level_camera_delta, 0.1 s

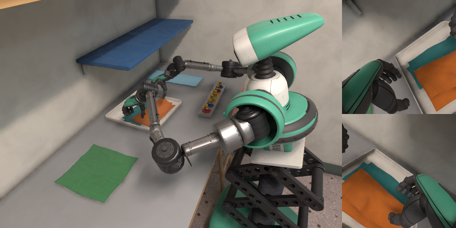R -103 657 1158, -11 99 -7, -91 -7 42, 53, tips 15 13 124, 21 81 125, 4 81 125, -13 81 122, -28 83 109. L -199 655 984, -2 99 14, 84 9 -53, 51, tips 15 -14 125, 21 -79 125, 4 -80 125, -12 -81 122, -28 -82 109. Base. Camera 760, -3 56 83, 100 5 0

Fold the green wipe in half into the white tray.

R500493491500500499505t500496500i500504500m500503500r500504500l501503500 L502494488499500499505t500504500i500495500m500496500r500496500l501497500 B500500500
